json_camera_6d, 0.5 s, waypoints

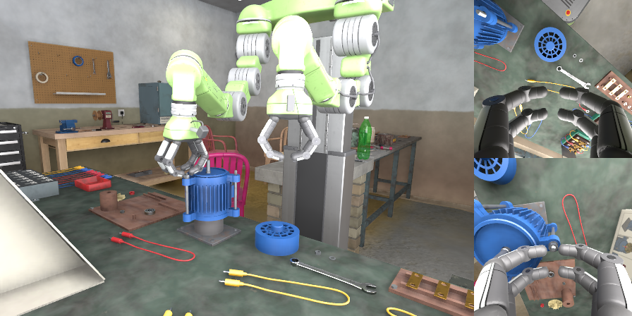R -137 42 771, -7 97 25, -72 12 -68, 15, tips 18 -16 130, 18 16 131, -18 15 130, -18 -15 130. L 106 7 649, -2 99 10, 100 3 -9, 16, tips 18 16 130, 18 -16 131, -18 -15 130, -18 15 131. Base. Camera 356, 1 -98 -18
{"right": {"position": [-0.137, 0.042, 0.771], "rotation": [0.690, 0.223, -0.689, -0.721, 0.124, -0.682], "gripper": 0.015, "thumb": [0.018, -0.016, 0.130], "index": [0.018, 0.016, 0.131], "middle": [-0.018, 0.015, 0.130], "ring": [-0.018, -0.015, 0.130]}, "left": {"position": [0.106, 0.007, 0.649], "rotation": [0.097, -0.098, 0.990, 0.995, 0.031, -0.094], "gripper": 0.016, "thumb": [0.018, 0.016, 0.130], "index": [0.018, -0.016, 0.131], "middle": [-0.018, -0.015, 0.130], "ring": [-0.018, 0.015, 0.131]}, "base": [0.000, 0.000, 0.000]}

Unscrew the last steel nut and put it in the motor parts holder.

{"right": {"position": [-0.128, 0.042, 0.776], "rotation": [0.166, 0.270, -0.948, -0.986, 0.024, -0.166], "gripper": 0.015, "thumb": [0.018, -0.015, 0.130], "index": [0.018, 0.015, 0.131], "middle": [-0.018, 0.014, 0.130], "ring": [-0.018, -0.014, 0.130]}, "left": {"position": [0.106, 0.007, 0.650], "rotation": [0.097, -0.098, 0.990, 0.995, 0.031, -0.094], "gripper": 0.016, "thumb": [0.018, 0.015, 0.131], "index": [0.018, -0.016, 0.131], "middle": [-0.018, -0.015, 0.130], "ring": [-0.018, 0.015, 0.131]}, "base": [0.000, 0.000, 0.000]}
